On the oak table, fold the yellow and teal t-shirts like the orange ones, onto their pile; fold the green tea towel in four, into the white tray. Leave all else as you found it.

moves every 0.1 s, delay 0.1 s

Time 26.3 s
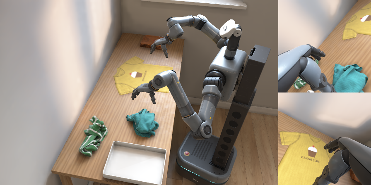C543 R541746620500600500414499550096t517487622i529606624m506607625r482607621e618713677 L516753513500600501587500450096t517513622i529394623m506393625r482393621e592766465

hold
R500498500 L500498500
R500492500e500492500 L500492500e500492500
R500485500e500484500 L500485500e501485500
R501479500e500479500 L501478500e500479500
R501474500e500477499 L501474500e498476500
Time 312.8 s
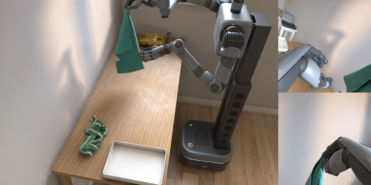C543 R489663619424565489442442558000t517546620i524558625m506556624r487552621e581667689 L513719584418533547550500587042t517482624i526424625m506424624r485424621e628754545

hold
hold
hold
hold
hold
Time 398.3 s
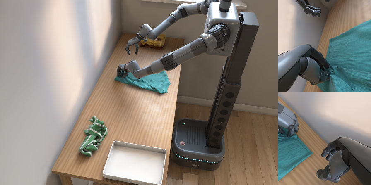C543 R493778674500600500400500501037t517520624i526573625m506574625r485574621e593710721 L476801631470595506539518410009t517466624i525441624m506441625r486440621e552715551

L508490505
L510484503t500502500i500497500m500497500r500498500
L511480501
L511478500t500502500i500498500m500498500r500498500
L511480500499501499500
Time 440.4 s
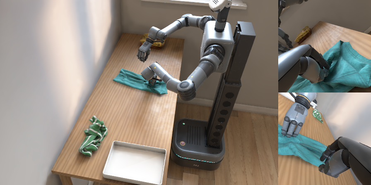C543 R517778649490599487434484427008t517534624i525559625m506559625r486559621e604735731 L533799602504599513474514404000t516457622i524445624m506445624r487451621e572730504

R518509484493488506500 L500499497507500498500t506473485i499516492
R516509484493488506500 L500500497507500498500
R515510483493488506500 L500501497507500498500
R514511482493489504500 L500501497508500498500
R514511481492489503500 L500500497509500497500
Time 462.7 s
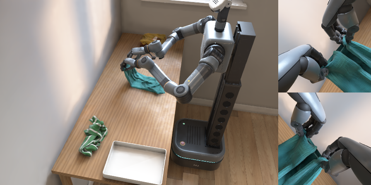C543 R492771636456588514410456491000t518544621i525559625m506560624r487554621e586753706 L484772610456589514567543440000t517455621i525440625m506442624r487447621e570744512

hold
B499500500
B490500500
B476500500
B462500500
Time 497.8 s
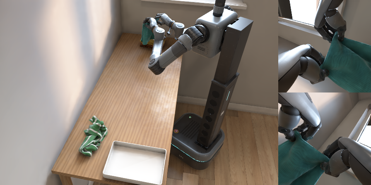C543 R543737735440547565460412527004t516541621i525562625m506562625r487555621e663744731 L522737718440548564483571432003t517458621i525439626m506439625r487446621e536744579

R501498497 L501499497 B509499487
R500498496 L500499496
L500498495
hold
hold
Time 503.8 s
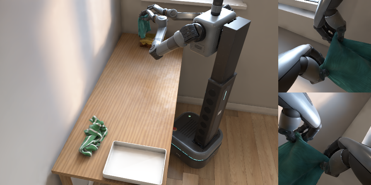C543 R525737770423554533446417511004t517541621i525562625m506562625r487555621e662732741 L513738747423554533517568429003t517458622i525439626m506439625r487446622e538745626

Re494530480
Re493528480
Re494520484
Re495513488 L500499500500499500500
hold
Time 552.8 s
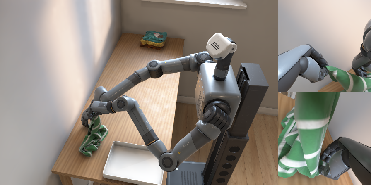C543 R433804506500600500419500441012t517534622i525562624m506563624r486562621e531730553 L447753479458590508589543484000t516455621i524446624m506445623r487449621e545764416

Rt501511497i499493498m500495499r500497500
R500502501t502517494i499490497m500494498r500496500
Rt502518493i499490496m500493497
Rt501511496i499493498m500495499r500497500
R501502500t501508497i500494498m500497499
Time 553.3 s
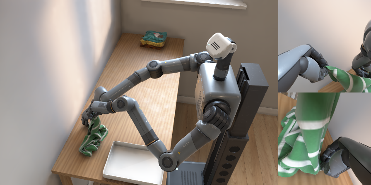C543 R433804506499600500419500441000t518542620i524558623m506559623r486558621e531730553 L447753479458590508589543484000t516455621i524446624m506445623r487449621e545764416

Rt501510496i499492497m500496499
Rt501512496i499491497m500495499r500498500
R500503500500500499500t502515494i499489496m500494498
Rt503522490i499485494m500492497
R501502500t503523488i499483493m500491496r500499500
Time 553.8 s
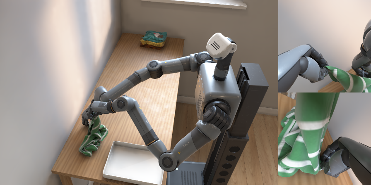C543 R432804507500600500419500441000t518542620i525558623m506559624r487555621e531730553 L447753479458590508589543484000t516455621i524446624m506445623r487449621e545764416

Rt503524488m500490496
Ri499482493r500499500
hold
Rt503525487i498481492m500489495r500498500
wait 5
R502493501
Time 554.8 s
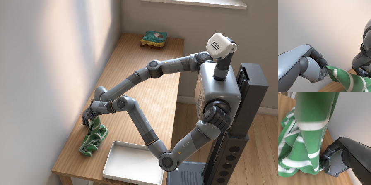C543 R433804507500600500419500441000t518543621i524558624m506558624r487552621e531730553 L447753479458590508589543484000t516455621i524446624m506445623r487449621e545764416

R504486503
R505481505i498481492
R507480505t504526487
R507480505499503501500m500489496
R506482505499505502500i498480491r500499500
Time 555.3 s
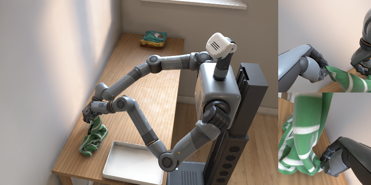C543 R435796509500600500419500442000t518543621i524557624m506557624r487552621e531724564 L447753479458591508589543484000t516455621i524446624m506445623r487449621e545764416

R506482506499506502500m500489495
R507482507499506502500t504526486m500488495r500498500
R508482507498506502500e507486521
R508483508498506502500i498479491e508487520
R508483508498507502500t504527486e507488518
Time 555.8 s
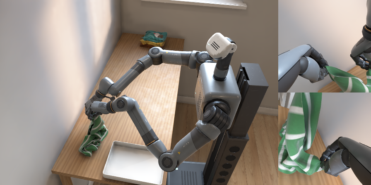C543 R438787512496600498413495450000t518543621i524557625m506557625r487551621e534718574 L447753479458591508589542484000t516455621i524446624m506445623r487449621e545764416

R507484508499506502500e507492516
R504490505499504501500
Rt504528485i498479490m500488494r500499500
R500500500500500500500i498478490
R500500500
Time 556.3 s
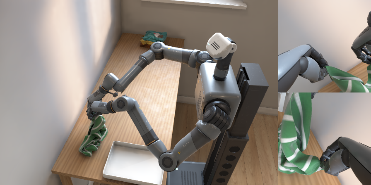C543 R441781515492600496409491458000t518543621i524557625m506557625r487550621e536715580 L447753479458591508589543484000t516455621i524446624m506445623r487449621e545764416

hold
hold
hold
hold
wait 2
R505487506501503503500 L499494497501500501500
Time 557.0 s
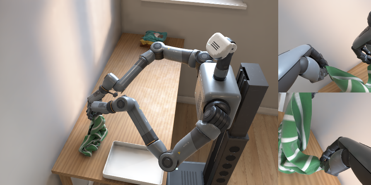C543 R441781515492600496410491458000t518543621i524557625m506556625r487549621e536715581 L447753479458591508589543484000t516455621i524446624m506445623r487449621e545764416

R509474511501507506500 L497488494
R510469512501509508500 L497484493500500502500
R511470512502509507500 L497483494500500502500
R509469511502508507500 L496483494
R508469510501508507500 L496483494500500501500
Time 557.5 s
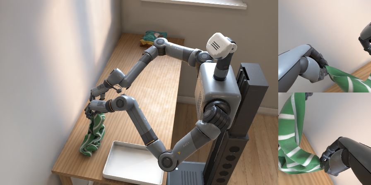C543 R445767521480598501406481470000t518543621i524557625m506556625r487549621e543711591 L446746476456589508588545484000t516455621i524446624m506445623r487449621e543761415

R508470510501508507500e509487510 L497483495500500502500
R508469509502508507500e509487510 L498481498
R508469508501507507500e508489508 L499480499501500503500
R507468508500506507500e509491509 L499479500500501504500
R506468508500504506500e509491508 L499479500500501504500
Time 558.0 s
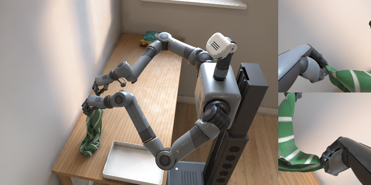C543 R448752525468595505406470482000t518544621i524557625m506556625r487549621e547706595 L444737475453588509586548484000t516455621i524446624m506445623r487449621e541758415

R506468507500504506500e508492507 L499477500500501503500
R506468506500504507500e508490506 L499477500500501503500
R505467506499504507500 L499475500500501504500
R505467507499504506500 L500476500500501504500
R506467506499504506500 L500475500500501504500
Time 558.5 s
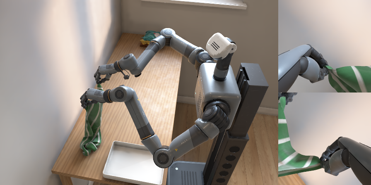C543 R451732529456590507410457491000t518545621i524557625m506556625r487549621e552700600 L443723475447584510582554482000t516455621i524446624m506445623r487449621e537753415

R505468506500504507500 L500475500500501503500
R505468506500504507500 L500474500500501503500
R505468507500503506500e507489503 L500474500500501504500
R505468507500502505500e508487503 L500474501500501504500
R505467508499502504500 L501473502500501503500
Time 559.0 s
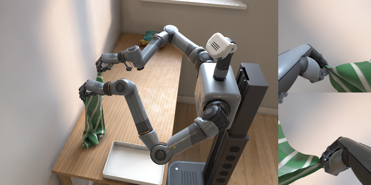C543 R453716533447584510415447497000t518545621i524557625m506556625r487549621e555697602 L443711475442581510579559481000t516455621i524446624m506445623r487449621e534749416

R505468508499502504500 L503473504500501502500
R504467508500502504500 L503472505500501503500
R504468508500502504500 L503472507
R504467508499502504500 L504472508500501503500
R504469509499502504500e508489502 L505472509
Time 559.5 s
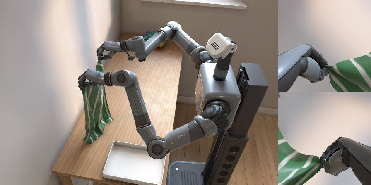C543 R455698537441580511420440501000t518545621i524557625m506556625r487549621e559692603 L444696477439578511575562479000t516455621i524446624m506445623r487449621e529741419

R505467509500501504500m500488495 L505471509500500503500
R505467509500501504500 L506470510501500503500
R504468509499502504500 L506471511501501503500e493481506
R503470509499502504500r500499500 L505472511
R502481505500501502500m500489494 L503482506
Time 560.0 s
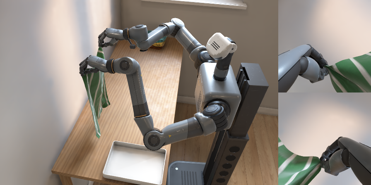C543 R458679543435575512425434504000t518545621i524557625m506555625r487549621e563686604 L447679483435575512572566479000t516455621i524446624m506445623r487449621e524729424

L502494502500500501500
hold
hold
hold
hold
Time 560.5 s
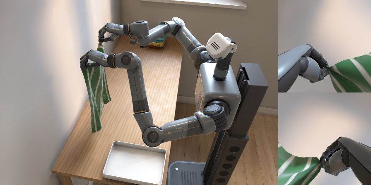C543 R458676543434574512425434505000t518545621i524557625m506555625r487549621e563686604 L447676484434574512571567479000t516455621i524446624m506445623r487449621e523728424

hold
hold
hold
hold
hold
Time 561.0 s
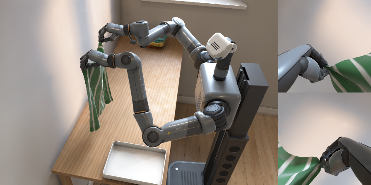C543 R458676543434574512425433505000t518545621i524557625m506555625r487549621e563686604 L447676484434574512571567479000t516455621i524446624m506445623r487449621e523728424

hold
hold
hold
hold
hold
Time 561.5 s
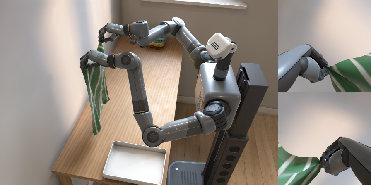C543 R458676543434574512425433505000t518545621i524557625m506555625r487549621e563686604 L447676484434574512571567479000t516455621i524446624m506445623r487449621e523728424

hold
hold
hold
hold
hold
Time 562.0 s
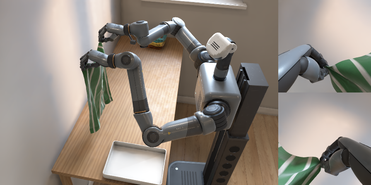C543 R458676543434574512425433505000t518545621i524557625m506555625r487549621e563686604 L447676484434574512571567479000t516455621i524446624m506445623r487449621e523728424

hold
hold
hold
hold
hold
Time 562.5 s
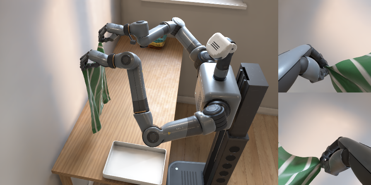C543 R458676543434574512425433505000t518545621i524557625m506555625r487549621e563686604 L447676484434574512571567479000t516455621i524446624m506445623r487449621e523728424

hold
hold
hold
hold
hold
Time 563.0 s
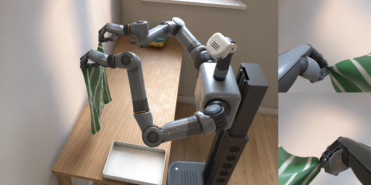C543 R458676543434574512425433505000t518545621i524557625m506555625r487549621e563686604 L447676484434574512571567479000t516455621i524446624m506445623r487449621e523728424

hold
hold
hold
hold
hold
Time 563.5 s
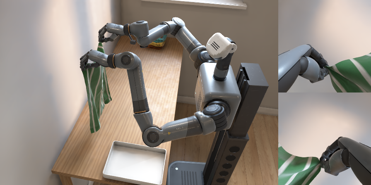C543 R458676543434574512425433505000t518545621i524557625m506555625r487549621e563686604 L447676484434574512571567479000t516455621i524446624m506445623r487449621e523728424

hold
hold
hold
hold
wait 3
B491500493
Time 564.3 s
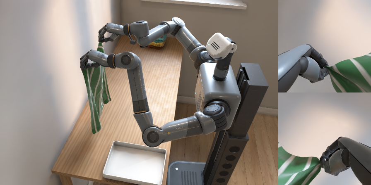C543 R458676543434574512425433505000t518545621i524557625m506555625r487549621e563686604 L447676484434574512571567479000t516455621i524446624m506445623r487449621e523728424

B476500482
B463501470
R513494502 L512493502 B458501465
B462501469
B475501481
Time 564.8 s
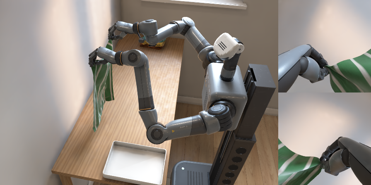C543 R474676554436575517426434510000t518545621i524557625m506555625r487549621e585686606 L459676495435574517570567474000t516455621i524446624m506445623r487449621e532728430

R492503497 L493504497
hold
hold
hold
hold
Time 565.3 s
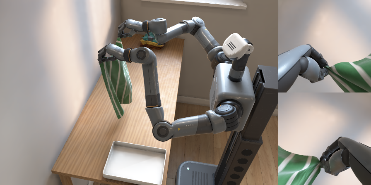C543 R481677557437575519426434512000t518545621i524557625m506555625r487549621e595686607 L464677500436575519569566472000t515455621i524446624m506445623r487449621e536728432

hold
hold
hold
hold
R499501500
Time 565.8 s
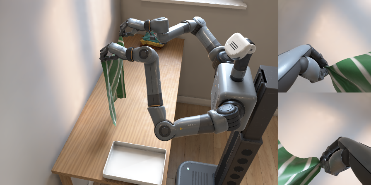C543 R483676558436574519426434512000t518545621i524557625m506555625r487549621e595686607 L467676500436574519568567472000t515455621i524446624m506445623r487449621e536728432

hold
hold
hold
hold
hold
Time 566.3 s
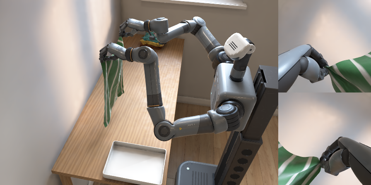C543 R484675558436574519426433512000t518545621i524557625m506555625r487549621e595686607 L467675500435574519568567471000t515455621i524446624m506445623r487449621e536728432

hold
R492500504500499501500 L494500501500499501500
R483500508500498502500 L486500503500498502500
R477503510501498502500 L480502504500498502500
R476504510501498502500 L479503504501498502500
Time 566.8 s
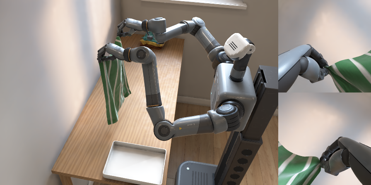C543 R480675559435573518427432511000t518545621i524557625m506555625r487549621e593687606 L464676500434573518568568472000t515455621i524446624m506445623r487449621e536727433

R478502510500498502500 L481502503501498502500
R480501509500498502500 L483501502500498502500
R480501509501498503500 L483500502500498502500
R479502510501498503500e492503496 L482501503501498502500
R478503510500498502500 L481502504501498502500
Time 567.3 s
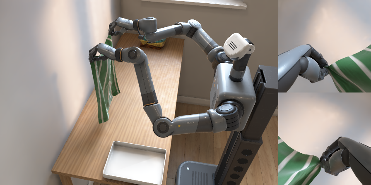C543 R468677564431571516429430508000t518545621i524557625m506555625r487549621e588690605 L453677502432571516567570475000t516455621i524446624m506445623r487449621e536726436

R478501510500498502500 L481502504500498502500
R479502509500498502500 L482502503500498503500
R480502509500498502500 L482502502
R479501510501498503500 L482501503501499502500
R480501509501498503500 L483501503501498502500
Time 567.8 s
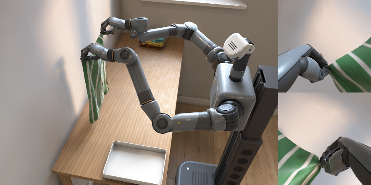C543 R454678570428568514431427505000t518545621i524557625m506555625r487549621e582693601 L442678504428568514565573478000t516455621i524446624m506445623r487449621e535723441

R488501506 L490502502
L497500500
L501498499500500501500
L502498499
hold
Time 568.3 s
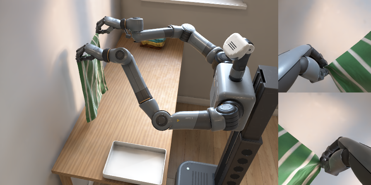C543 R450678572427567513433426503000t518545621i524557625m506555625r487549621e580694600 L438678504427567513564574480000t516455621i524446624m506445623r487449621e535722442

hold
hold
hold
hold
hold
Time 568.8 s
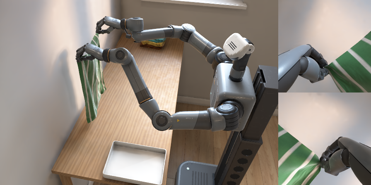C543 R450678572427567513433426503000t518545621i524557625m506555625r487549621e580694600 L438678505427567513564574480000t516455621i524446624m506445623r487449621e535722442

hold
hold
hold
hold
hold
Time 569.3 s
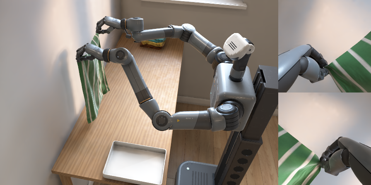C543 R450678572427567513433426503000t518545621i524557625m506555625r487549621e580694600 L438678504427567513564574480000t516455621i524446624m506445623r487449621e535722442

hold
hold
hold
hold
hold
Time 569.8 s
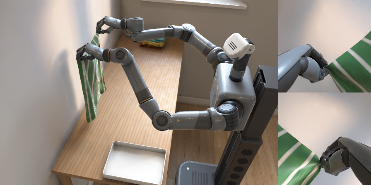C543 R450678572427567513433426503000t518545621i524557625m506555625r487549621e580694600 L438678504427567513564574480000t516455621i524446624m506445623r487449621e535722442

hold
hold
hold
hold
hold
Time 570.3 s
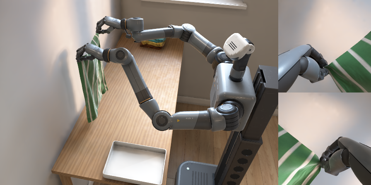C543 R450678572427567513433426503000t518545621i524557625m506555625r487549621e580694600 L438678504427567513564574480000t516455621i524446624m506445623r487449621e535722442

hold
hold
R498509500499500498500 L498509500500500498500
R496518500499500496500e499500499 L497519501499500496500
R495522500499500495500 L496523501499500495500
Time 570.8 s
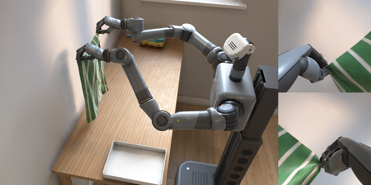C543 R450680572428568513432427504000t518545621i524557625m506555625r487549621e580694600 L438679504428568513565573480000t516455621i524446624m506445623r487449621e535723442

R498519500499500495500 L498521501499500495500
R504519499499500495500 L504518499499500495500
R510517498499500494500 L511516498499500494500
R515515498499500494500 L515515497499500494500
R518514497499500494500 L517515497499500494500
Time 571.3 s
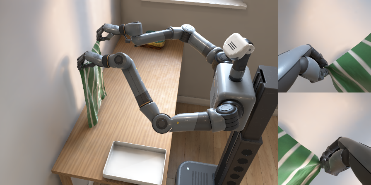C543 R450691572435575512425434505000t518545621i524557625m506555625r487549621e581695600 L439691504435575512572566478000t516455621i524446624m506445623r487449621e536727441

R518514497499500495500 L517514497499500495500e502509490
R516514497499500495500 L516514497499500495500
R515514497499500495500 L516514496499500495500
R516514496499500495500 L516513496499500495500i499518491
R517513497499500495500 L516513497499500495500
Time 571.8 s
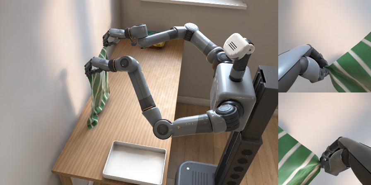C543 R461700570443581510419442506000t518545621i524557625m506555625r487549621e587695605 L449700502443581510578558477000t516455621i524446624m506445623r487449621e538734436

R517512497499500495500e511496506 L517513498499500495500
R517513497499500495500e511494505 L518513497499500495500
R517513496499500495500e511496505 L517513497499500495500
R518513496499500495500e510499505 L517513496499500495500
R517512497499500495500 L517512497499500495500
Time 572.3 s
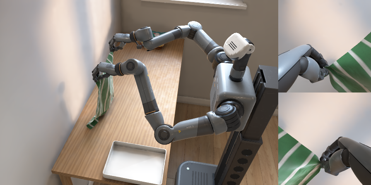C543 R470707568450586509414449507000t518545621i524557625m506555625r487549621e593694609 L458707501450586509583550476000t516455621i524446624m506445623r487449621e540739434

R517513497499500495500 L517513497499500495500
R517513497500500495500 L517513497499500495500
R516513497499500495500t504527486i498477490 L516513497499500496500
R516513497499500496500 L516513497499500496500
R517513497499500496500 L517513497499500495500
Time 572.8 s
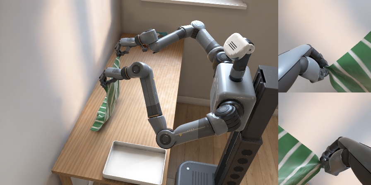C543 R479715567458590508410457508000t518545621i524557625m506555625r487549621e598694611 L467715499457590508587543476000t516455621i524446624m506445623r487449621e542745432

R517513497499500495500t504527485m500488494 L517512497499500495500
R517513496499499495500i498476489 L517513497499500495500
R517513496500499496500 L517513497499500495500
R517513497500500496500r500499500 L517513497499500496500
R517513497499500495500 L516513497499500496500
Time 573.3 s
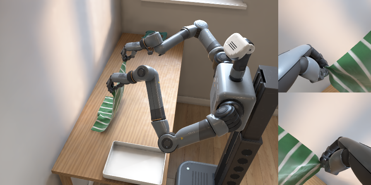C543 R488721565464593506407464508000t518545621i524557626m506554625r487549621e603694613 L476721498465593507590536475000t516455621i524446624m506445623r487449621e544749430

R517513497499500495500 L516513496499500495500
R516513497499500496500 L517513496499500495500
R516513497499500496500 L517513497499500496500
R517513496499500495500 L516514497499500496500
R517513497499500496500 L516514497499500496500
